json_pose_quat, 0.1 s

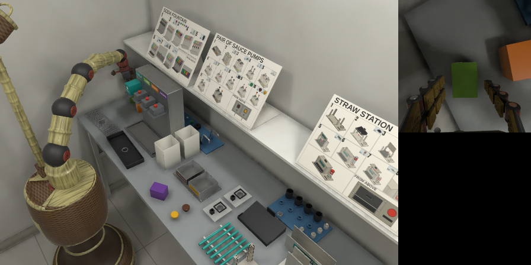R 699 453 96, 16 -1 -99, -41 -91 -6, 76. Base. Camera -141 -1387 1398, 46 60 -65, 79 -62 -2
{"arm": {"position": [0.699, 0.453, 0.096], "rotation": [0.015, -0.974, 0.211, -0.081], "gripper": 0.076}, "base": [0.000, 0.000, 0.000]}

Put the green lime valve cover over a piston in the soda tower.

{"arm": {"position": [0.707, 0.451, 0.074], "rotation": [0.007, -0.976, 0.213, -0.033]}}
